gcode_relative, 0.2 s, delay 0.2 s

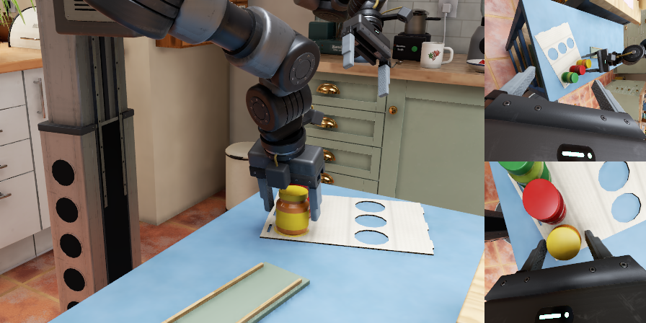R 439 -205 44, 3 34 -94, 100 -10 0, 73. L 503 94 224, 16 -71 -69, -53 -65 55, 110. Base. Camera 655 -999 396, -34 89 -31, 93 36 1

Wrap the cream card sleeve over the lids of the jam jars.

T1 G91 G1 X0.0 Y0.0 Z9.7 A0.0 B0.0 C0.0 S72.4
T2 G91 G1 X0.8 Y-1.6 Z-3.4 A-1.4 B-0.5 C0.0 S70.0
